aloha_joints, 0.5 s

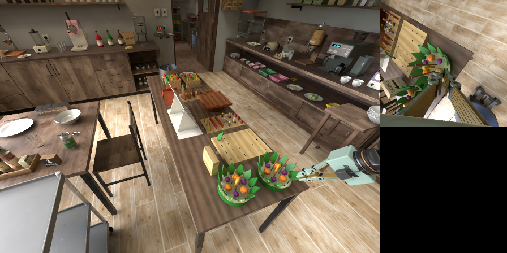R joints 7 41 119 59 32 -50, 719 69 114, 9 44 -89, -16 -88 -45, 4. Torso joints 153. Base. Camera 49 260 788, 62 45 -64, 59 -80 0
[0.122, 0.709, 2.079, 1.025, 0.556, -0.881, 0.02, 0.153, 0.000, 0.000, 0.000]

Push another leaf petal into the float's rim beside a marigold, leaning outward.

[0.116, 0.720, 2.074, 1.014, 0.547, -0.872, 0.03, 0.153, 0.000, 0.000, 0.000]
